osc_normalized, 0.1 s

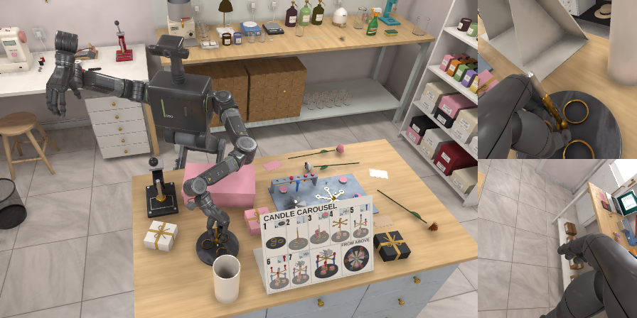R 481 -249 454, 0 0 -100, 100 0 0, 96, tips 15 -12 123, 21 106 124, 4 106 125, -13 107 122, -28 104 102. L 670 354 58, 38 0 -92, 0 -100 0, 4, tips 15 -33 124, 16 -58 126, 6 -45 63, -10 -42 56, -22 -42 51. Base. Camera 1431 575 1186, -73 -14 -67, -21 98 2

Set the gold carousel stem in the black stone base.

[0.002, -0.001, -0.001, 0.000, 0.000, 0.000, -1.00, 0.000, 0.000, 0.000, 0.000, 0.000, 0.000, 0.000, 0.000, 0.000, 0.000, 0.000, 0.000, 0.000, 0.000, 0.000, 0.000, 0.000, 0.000, 0.000, 0.000, 0.000, 1.00, 0.000, 0.000, 0.000, 0.000, 0.000, 0.000, 0.000, 0.000, 0.000, 0.000, 0.000, 0.000, 0.000, 0.000, 0.000, 0.000, 0.000, 0.000]
